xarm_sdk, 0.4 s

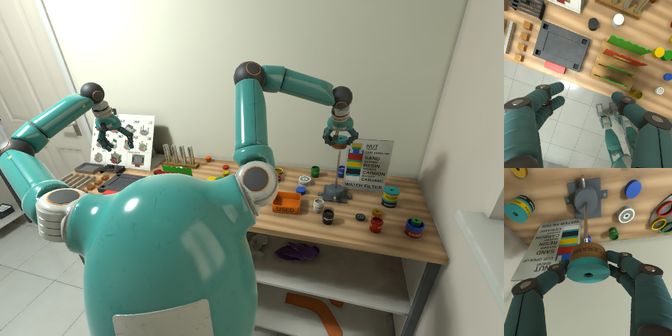R 377 -615 262, 43 -28 -86, 53 85 -1, 47, tips 0 -32 145, 12 31 146, -12 32 147. L 546 244 283, 25 -5 -97, -16 -99 1, 70, tips 0 44 145, 12 -43 146, -12 -43 146. Base. Camera -528 -148 708, 87 -11 -49, -16 -99 -6
right.set_servo_cartesian([377.0, -614.6, 262.5, -179.3, 30.6, 148.5])
right.set_gripper_position(316)
right.move_thumb(0.0, -32.3, 145.1)
right.move_index(11.5, 31.4, 146.3)
right.move_middle(-11.5, 31.9, 146.8)
left.set_servo_cartesian([545.7, 244.5, 283.5, 179.6, -14.7, -9.2])
left.set_gripper_position(470)
left.move_thumb(0.0, 44.0, 145.5)
left.move_index(11.5, -42.6, 146.4)
left.move_middle(-11.5, -42.8, 146.3)
base.move(0.0, 0.0, 0.0)

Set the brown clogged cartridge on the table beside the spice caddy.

right.set_servo_cartesian([398.7, -564.5, 254.7, -179.8, 30.7, 153.6])
right.set_gripper_position(217)
right.move_thumb(0.0, 2.7, 130.8)
right.move_index(11.5, 2.7, 137.5)
right.move_middle(-11.5, 2.2, 136.9)
left.set_servo_cartesian([545.6, 244.6, 283.7, 179.6, -14.8, -9.2])
left.set_gripper_position(473)
left.move_thumb(0.0, 43.7, 145.6)
left.move_index(11.5, -42.1, 146.4)
left.move_middle(-11.5, -42.3, 146.4)
base.move(0.0, -0.1, 0.0)
